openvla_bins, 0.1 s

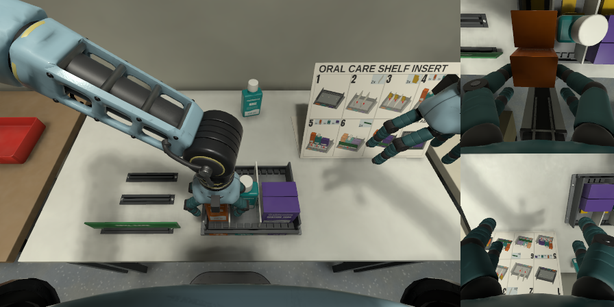R 329 -7 396, 0 54 84, -100 0 0, 108, tips 19 -62 131, 19 62 132, -19 61 131, -19 -60 131. L -27 108 467, -3 54 84, 100 1 3, 46, tips 19 28 131, 19 -35 133, -19 -43 131, -19 43 131. Base. Head 0 57. Camera 1483, 0 -54 -84

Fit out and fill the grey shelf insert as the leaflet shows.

128 128 128 128 128 128 246 128 128 128 128 128 128 128 128 128 128 128 128 127 131 131 128 128 128 71 128 128 128 128 128 128 128 128 128 128 128 128 128 128 128 128 128
